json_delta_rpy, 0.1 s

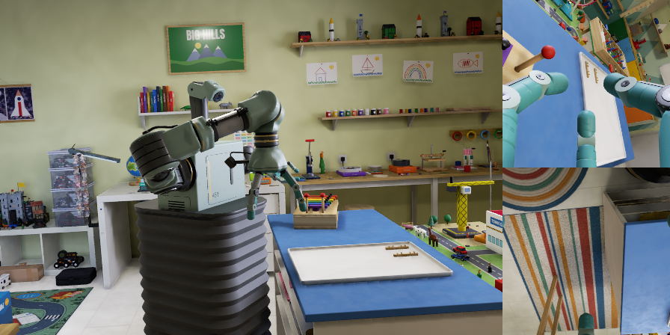R 444 -275 330, 0 0 -100, 0 100 0, 142, tips 0 -82 147, 71 41 147, -71 41 147. L -21 754 252, 97 4 -23, 23 1 97, 37, tips 0 26 146, 23 -13 147, -23 -13 147. Base. Camera 1025 -1242 557, -54 83 -11, 84 54 -5

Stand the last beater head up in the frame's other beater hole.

{"left": {"position": {"x": -0.2, "y": -0.4, "z": 3.3}}}
